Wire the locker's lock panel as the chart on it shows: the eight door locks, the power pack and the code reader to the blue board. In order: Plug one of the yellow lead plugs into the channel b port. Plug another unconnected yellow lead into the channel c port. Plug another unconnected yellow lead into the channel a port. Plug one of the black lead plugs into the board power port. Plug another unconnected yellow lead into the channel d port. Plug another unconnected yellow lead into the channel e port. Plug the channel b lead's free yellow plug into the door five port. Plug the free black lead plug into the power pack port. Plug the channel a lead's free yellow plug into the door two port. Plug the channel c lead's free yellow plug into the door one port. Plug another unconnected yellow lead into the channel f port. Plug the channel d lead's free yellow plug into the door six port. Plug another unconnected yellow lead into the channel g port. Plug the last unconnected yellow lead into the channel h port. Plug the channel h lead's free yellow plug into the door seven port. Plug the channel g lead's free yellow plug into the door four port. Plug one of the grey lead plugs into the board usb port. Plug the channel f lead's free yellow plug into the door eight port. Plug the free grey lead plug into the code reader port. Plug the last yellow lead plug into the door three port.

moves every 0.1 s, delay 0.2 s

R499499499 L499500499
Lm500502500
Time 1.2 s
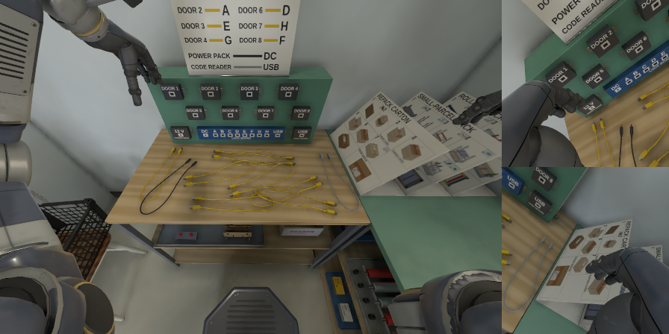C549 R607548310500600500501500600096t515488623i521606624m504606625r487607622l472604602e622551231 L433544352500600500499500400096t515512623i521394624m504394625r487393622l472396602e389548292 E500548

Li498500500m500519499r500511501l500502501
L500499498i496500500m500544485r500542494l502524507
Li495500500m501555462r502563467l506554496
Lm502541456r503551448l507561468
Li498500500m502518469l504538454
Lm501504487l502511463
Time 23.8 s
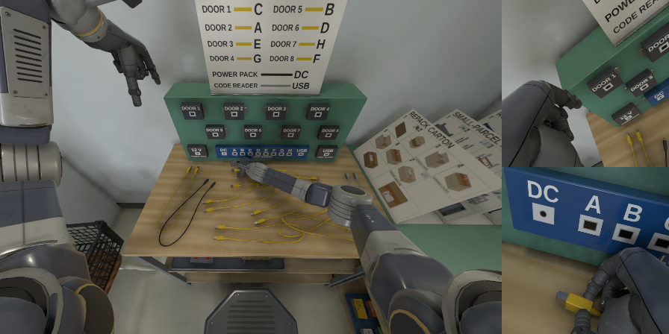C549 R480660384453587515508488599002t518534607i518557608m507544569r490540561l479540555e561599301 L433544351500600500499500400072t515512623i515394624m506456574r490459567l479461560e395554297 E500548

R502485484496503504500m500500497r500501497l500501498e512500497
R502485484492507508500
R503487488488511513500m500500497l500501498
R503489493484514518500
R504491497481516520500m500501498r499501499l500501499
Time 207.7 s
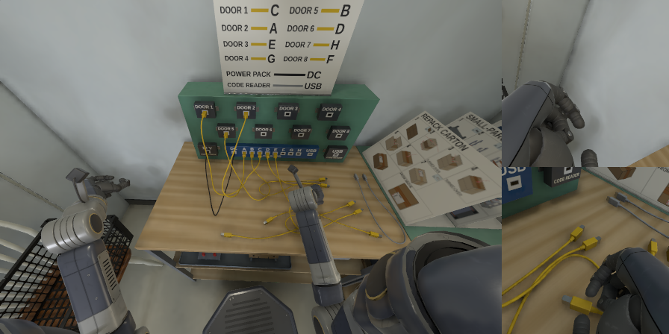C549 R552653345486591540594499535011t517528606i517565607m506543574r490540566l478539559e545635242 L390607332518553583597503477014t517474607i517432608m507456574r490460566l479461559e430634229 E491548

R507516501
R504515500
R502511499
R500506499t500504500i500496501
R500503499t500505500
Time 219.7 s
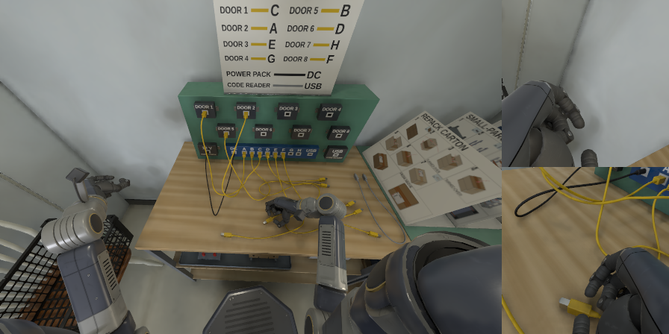C549 R515658320458588477447497585011t517529606i518565608m506543574r490540566l478539560e539634239 L390607332518553583597503477014t517474607i517432608m507456574r490460566l479461559e430634229 E491548

R500506499t500505500i500495500
R500503499
Ri500494500
Rt500502500i501494500
Ri501494500
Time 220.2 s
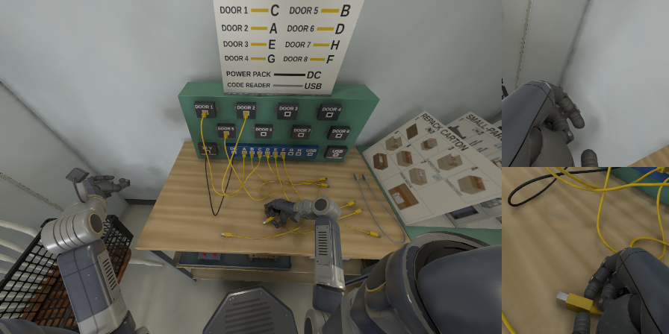C549 R515662321458588477447497585004t517533607i518560608m506543574r490540566l478539560e538634238 L390607332518552583597503477014t517474607i517432608m507456574r490460566l479461559e430634229 E491548

R501500499t500498499i500499499
Rt501507495i501492494m500500498r500500498l500500498
Rt502516491i503485489m500500497r500500497l501500497
Rt503520488i504482487m500500497
Rm500500497r500500497l501501497
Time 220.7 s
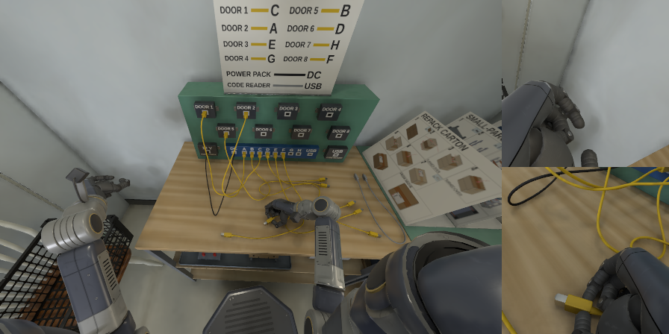C549 R515662321458588477447497585002t518533606i518557608m506543573r490540565l478539559e538634238 L390607332518552583597503477014t517474607i517432608m507456574r490460566l479461559e430634229 E491548

Rt502521487i504479486m500500497r500500497
R500500500m500500497l501501498
Rm500500497r500500497l500500498
R500500500
Rt502521486m500500497r500501497l500500498
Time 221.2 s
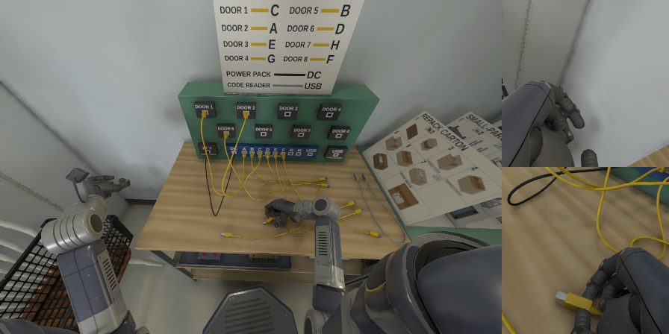C549 R515662321458588477447497585001t518534606i519557608m507543569r490540561l479540555e539634238 L390606332518552583597503477014t517474607i517432608m507456574r490460566l479461559e430634229 E491548

hold
Rm500500497r500501498l500501498
hold
R501498499
R500493499m500501499r499501499l500501499
R500486501499501501500
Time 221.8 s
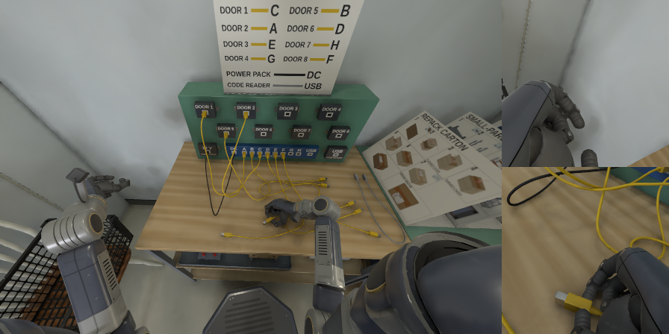C549 R515661321458588477447497585001t518534607i519557609m507543564r490541557l478541552e539634238 L390607332518552583597503477014t517474607i517432608m507456574r490460566l479461559e430634229 E491548

R500480503497503502500
R500476508493507504500i504479484m500501499r500502499
R500474514489511506500
R500475520484515509500
R499478525480520512500
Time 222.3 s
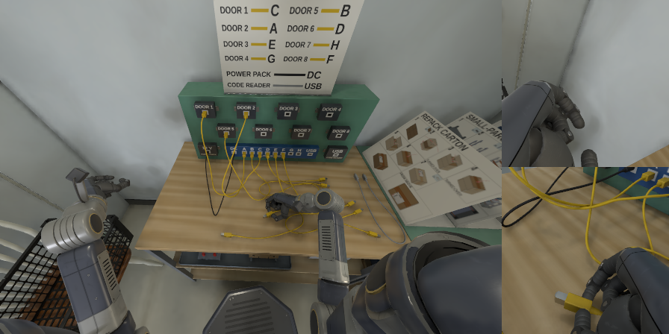C549 R514649326449581472459505591002t518534607i519557609m507545562r490543556l478542551e546635244 L390606332518552583597503477014t517474607i517432608m507456574r490460566l479461559e430634229 E491548

R499480527478523513500
R499481527477523513500
R498481527477523513500e520494524
R498481527477524513500
R499481526477524513500
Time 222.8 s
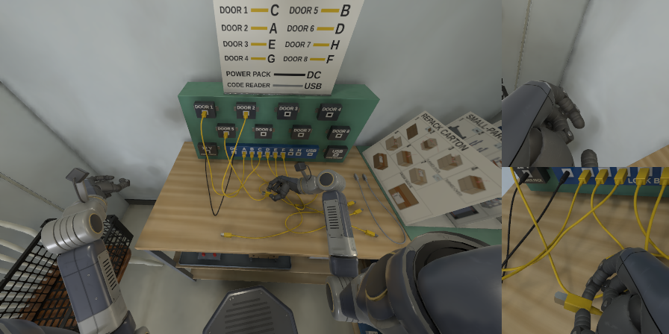C549 R512638340422555470490536593002t518534607i519557609m507545562r490543556l478542551e559633259 L390607332518553583597503477014t517474607i517432608m507456574r490460566l479461559e430634229 E491548

R498481526477524514500
R497481526477524514500
R497481525477523513500
R497480524477523513500
R496480524477524513500
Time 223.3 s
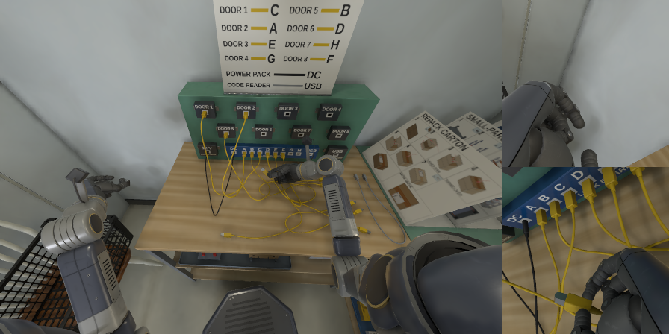C549 R510626357402521496514576563002t518534607i519557609m507545562r490543556l478542551e563629270 L390606331518553583597503477014t517474607i517432608m507456574r490460566l479461559e430634229 E491548

R496480525477524513500
R496479525477523513500
R496481524478522513500
R496484524479521512500
R497488524483517509500t502522486i504477484e501488521
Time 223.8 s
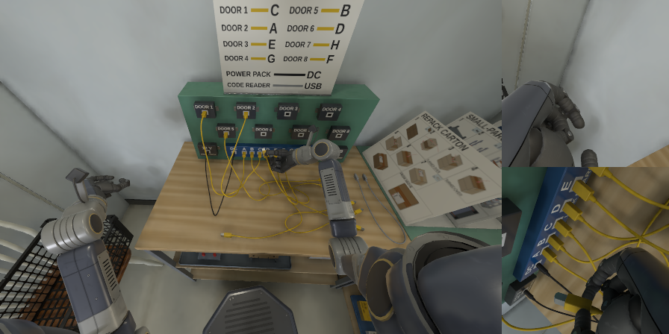C549 R508615371405504530511597523002t518534607i519557609m507545562r490543556l478542551e562625281 L390606331518553583597503477014t517474607i517432608m507456574r490460566l479461559e430634229 E491548

R497493522488512507500
R499498517493507504500
R500502511497504502500t504523485i505477482
R501502505
R501500501500500500500
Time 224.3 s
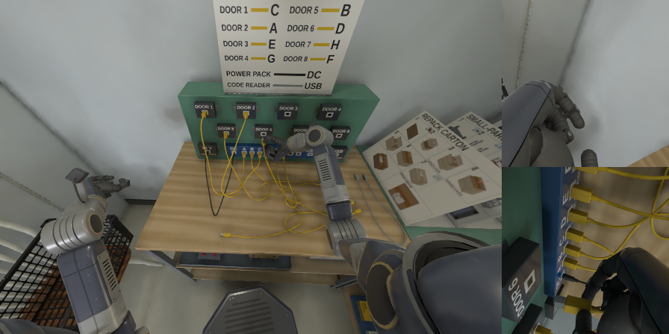C549 R507613383413501549502600501002t517534607i519557610m507545562r490543556l478542551e562620289 L390606331518553583597503477014t517474607i517432608m507456574r490460566l479461559e430634229 E491548

hold
hold
hold
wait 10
R500500503497500499500
R500500507494501499500
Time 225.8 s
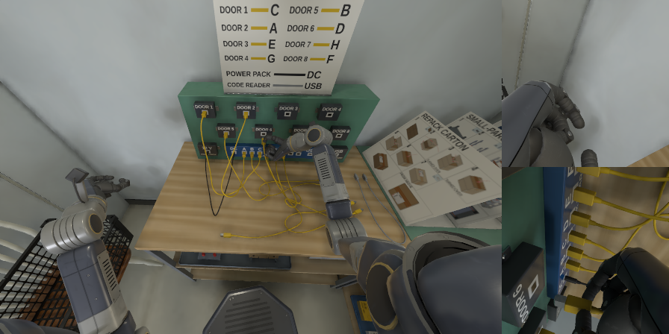C549 R507613383413502549502600501002t517534607i518557610m507545562r490543556l478542551e562620289 L390606331518553583597503477014t517474607i517432608m507456574r490460566l479461559e430634229 E491548

R500500510494501499500
R501500513495501498500
R501499513497501499500
R501499511
R500499507500500500500
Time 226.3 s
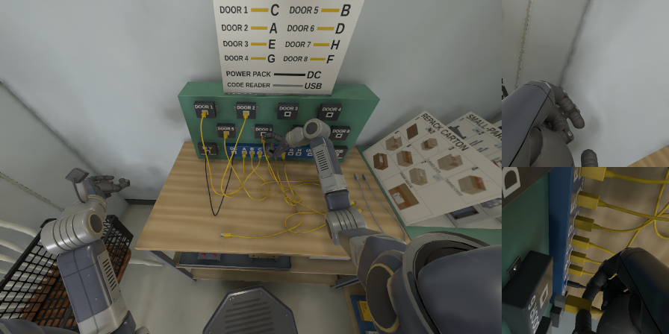C549 R508613389413508549505600492002t517534607i518557610m507545562r490543556l478542551e562614297 L390606331518553583597503477014t517474607i517432608m507456574r490460566l479461559e430634229 E491548

R500498505
hold
hold
hold
hold
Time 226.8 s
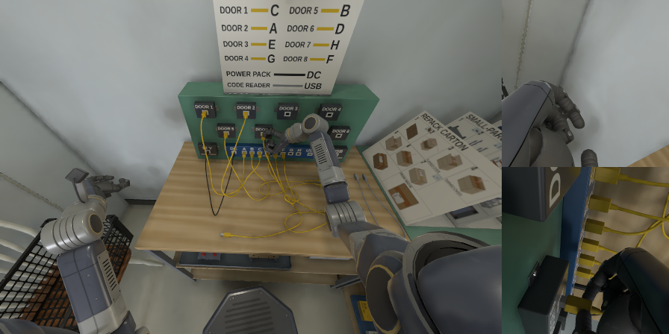C549 R508613392413508549504599491002t517534607i518557610m507545562r490543556l478542551e561612299 L390606331518552583597503478014t517474607i517432608m507456574r490460566l479461559e430634229 E491548

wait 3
R501499502
R502498504
R502498506
R502497508
R502497509
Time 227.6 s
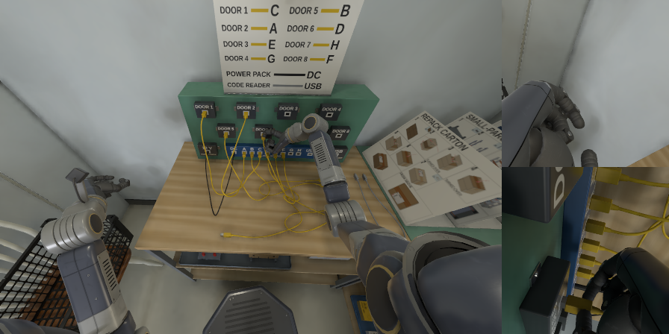C549 R508613393413509549505599491002t516534606i518557610m507545562r490543556l478542551e561612300 L390606332518552583597503477014t517474607i517432608m507456574r490460566l479461559e430634230 E491548

R502497510
R502497509
hold
R502497507
R502498507
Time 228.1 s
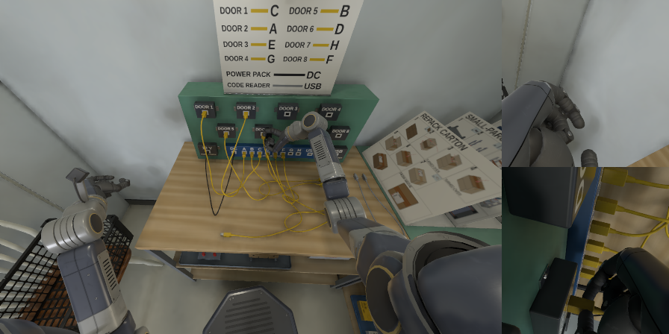C548 R508613395413509549505599490002t515535606i518558610m507545562r490543556l478542551e561610302 L389606332518552583597503477014t517474607i517432608m507456574r490460566l479461559e430634230 E491548

R501498505
R501499503
R501499502
hold
hold
R501499501t505522486
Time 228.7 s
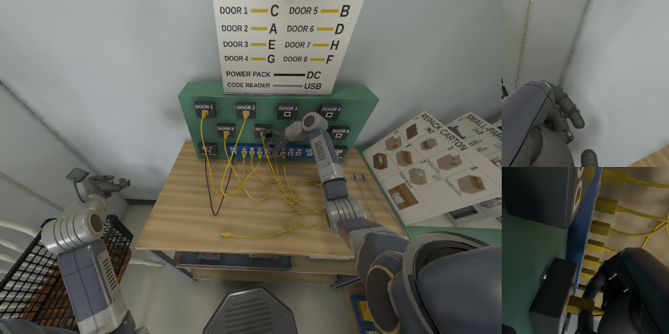C549 R508613395413508549504599491002t515535606i518557610m507545562r490543556l478542551e561611301 L390606332518552583597503477014t517474607i517432608m507456574r490460566l479461559e430634230 E491548

R501499500t504516491i504483488m500499503r500499502l500499501
Rt503503498i501498495m500498507r500498506l501498506
Rt502494500i499509498m500500508r500497507l501498505
Rt502492501i499511498m500500509r500498507l501499507
Rt502490502i499511500r500499505
Rt500495500i499504500r500500502l500500502
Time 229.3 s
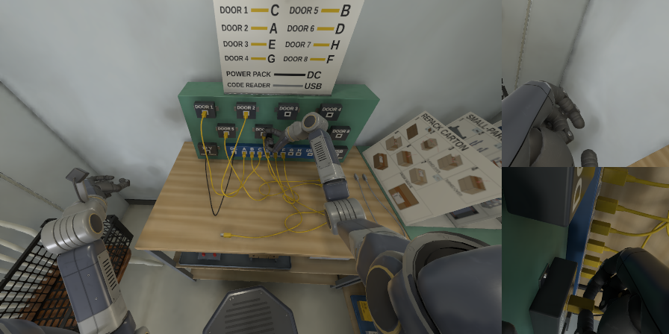C549 R508613395414508550504600491006t517532606i518562607m507544570r490540562l479539556e561611300 L390607331518553583597503477014t517474607i517432608m507456574r490460566l479461559e430634229 E491548

Rt500499500r500500502l500500502
R500499497r500500501
R500499497i500499500l500500501
hold
hold
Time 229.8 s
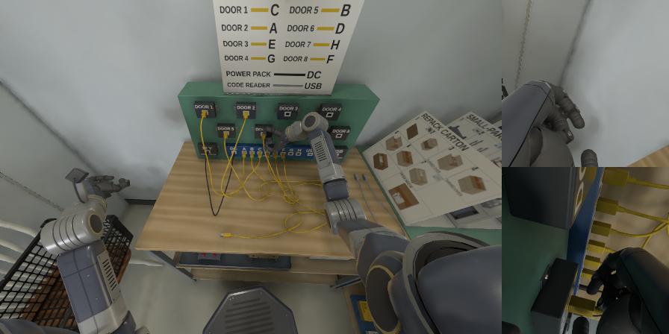C549 R508613394414508550504600491015t517526607i517568608m507544574r490540566l479539560e561611300 L390606331518552583597503477014t517474607i517432608m507456574r490460566l479461559e430634229 E491548

R503499494
R508499488l501500499
R515500481503497498500
R523501475506494495500t500501500e514510483
R533505469510490491500t500504498i501496498m500500499r500500499l500500499
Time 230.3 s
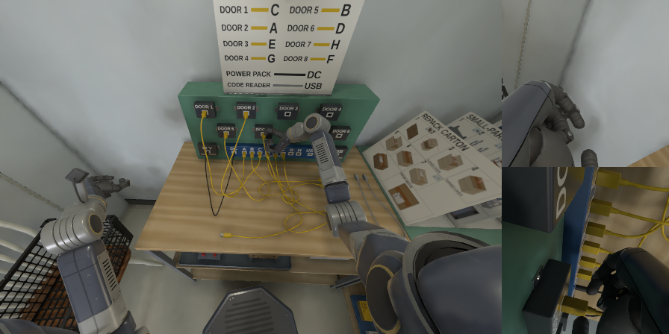C549 R512613389413509548506600493015t517526607i517568608m507544574r490540566l479539559e563614296 L390606331518553583597503477014t517474607i517432608m507456574r490460566l479461559e430634229 E491548

R541509465514485487500t500502499i500498500m499500500r500501500l500500501
R546512464519479483500t500505498i501495498m500500499r500500499l500500499
R548514464522476480500t500499501i500500501m500500501r500500501l500500501
R550515463523475478500t500503499i500496499m500500499r500500499l500500499
R550515463524474478500t500498501i499501501m500500501r500500501l500500501e515508469
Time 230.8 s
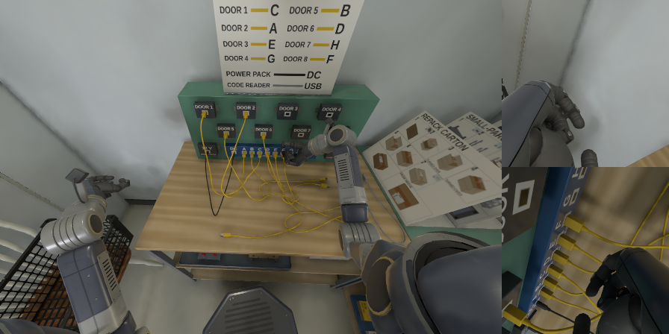C549 R534619370406523524529591528008t517530605i518564606m506544574r490540566l479539559e572621281 L390606331518552583597503477014t517474607i517432608m507456574r490460566l479461559e430634229 E491548

R549514463524474478500i500501501
R548514462524474478500
R548515462524474478500
R548515462524474478500
R547514461524474478500
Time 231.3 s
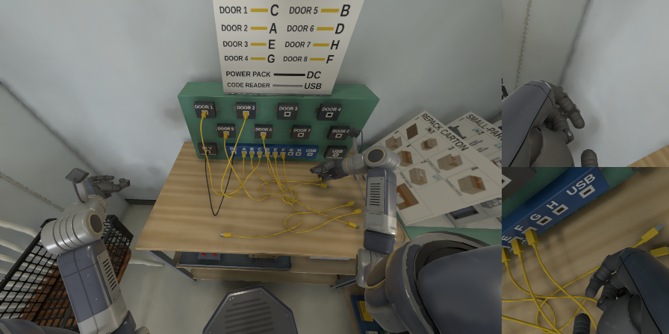C549 R562629349418557498534552579011t517529606i518565608m506544574r490540566l479539560e576626263 L389606331518552583597503477014t517474607i517432608m507456574r490460566l479461559e430634229 E491548

R547515461524474478500
R547515460524474477500
R546516460523475478500e496503478
R543518465522477480500
R538520472519479482500
